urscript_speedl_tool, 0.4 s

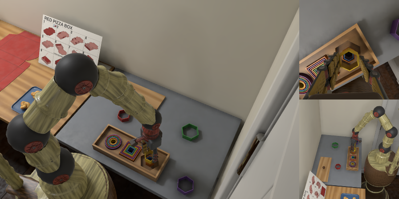R 10 1162 619, 0 100 0, 52 0 -86, 49. Base. Camera 1253, 0 78 63, 100 0 0

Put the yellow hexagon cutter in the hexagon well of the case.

speedl(in_tool([0.000, 0.000, 0.008, 0.00, 0.00, 0.00]), a=5)
rq_move(169)
set_base([0.000, 0.000, 0.000])
